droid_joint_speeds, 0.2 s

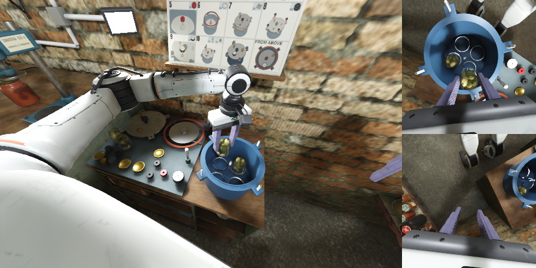R joints 111 60 -93 107 -75 101 -101, 422 -292 286, 0 0 -100, 51 86 0, 50. L joints 84 25 -83 91 85 -95 112, 481 94 158, 0 1 -100, -73 68 1, 56. Torso joints 315. Base. Head 25 46. Camera 143 34 565, 63 29 -72, 42 -91 0

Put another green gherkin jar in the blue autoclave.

[-0.02, 0.01, -0.01, 0.01, -0.02, -0.02, -0.01, 0.61, -0.37, -0.05, -0.15, -0.10, -0.34, 0.31, -0.05, 0.65, 0.011, 0.000, 0.000, 0.00, 0.00, 0.00]
